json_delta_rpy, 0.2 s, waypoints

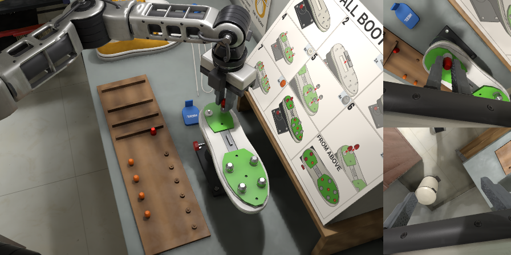R 321 -98 355, 0 0 -100, 0 100 0, 110. L 497 431 189, 0 0 -100, 79 -61 0, 16. Base. Camera 474 -176 873, -5 61 -79, 100 9 0

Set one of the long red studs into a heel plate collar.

{"left": {"position": {"x": 0.1, "y": -0.2, "z": -5.0}, "grip": 0.00}, "base": {"forward": -0.1, "left": -0.1, "turn_left": 0.0}}
